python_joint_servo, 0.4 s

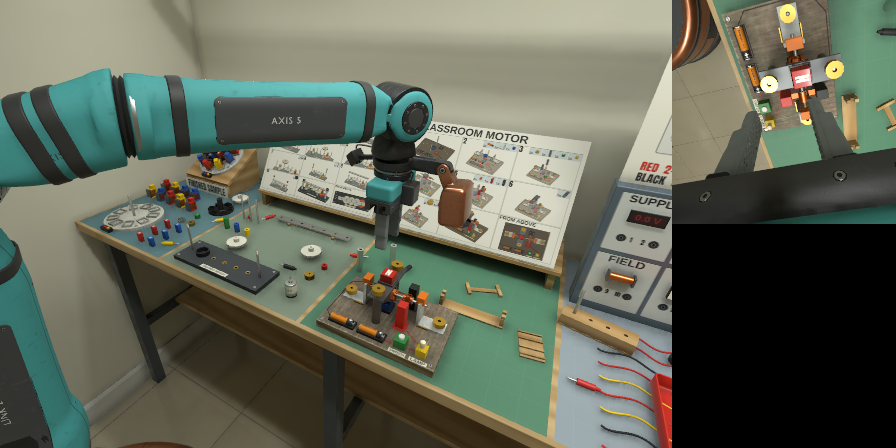R joints 48 0 94 0 85 58, 458 -447 214, 0 0 -100, 96 -28 0, 46. Camera -124 -495 558, 85 21 -49, 25 -97 1
arm.servo_j([0.846, -0.001, 1.646, 0.001, 1.491, 1.012])
arm.gripper.move(0.046)

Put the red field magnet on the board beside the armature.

arm.servo_j([0.867, -0.032, 1.633, 0.000, 1.537, 0.989])
